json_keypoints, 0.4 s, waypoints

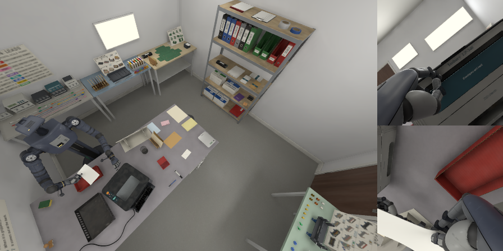R 479 -148 251, 17 98 0, 0 0 -100, 0, tips 14 38 125, 21 49 125, 3 49 126, -13 47 122, -28 49 110. L 685 82 117, 70 -20 -69, -66 19 -73, 0, tips 32 -78 94, 29 -108 122, 5 -40 64, -10 -37 59, -22 -37 55. Base. Camera 1481 178 1700, -20 46 -86, 87 49 6
{"right": {"points": [458.4, -266.4, 251.1, 479.2, -148.2, 260.9, 479.2, -148.3, 240.9], "thumb": [14.0, 38.1, 125.3], "index": [21.4, 49.3, 125.3], "middle": [3.3, 48.9, 126.3], "ring": [-13.0, 47.1, 121.7], "little": [-27.7, 48.8, 109.5]}, "left": {"points": [601.8, 106.9, 199.1, 678.8, 84.3, 109.4, 692.0, 80.5, 123.9], "thumb": [32.4, -78.1, 94.3], "index": [29.1, -107.6, 121.6], "middle": [5.4, -40.2, 64.3], "ring": [-9.9, -37.4, 58.8], "little": [-21.8, -37.3, 54.6]}, "base": [0.0, 0.0, 0.000]}

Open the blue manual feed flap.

{"right": {"points": [458.9, -266.2, 251.0, 479.7, -148.0, 260.9, 479.8, -148.0, 240.9], "thumb": [15.5, 44.5, 123.5], "index": [21.0, 47.5, 125.0], "middle": [3.7, 46.7, 125.2], "ring": [-13.0, 47.7, 121.5], "little": [-27.6, 48.8, 109.5]}, "left": {"points": [613.8, 106.5, 187.6, 688.4, 84.8, 95.7, 702.1, 81.0, 109.8], "thumb": [33.2, -78.6, 94.5], "index": [28.5, -109.6, 121.1], "middle": [5.4, -40.2, 64.2], "ring": [-10.0, -37.4, 58.6], "little": [-21.8, -37.1, 54.9]}, "base": [0.2, 0.0, 0.001]}
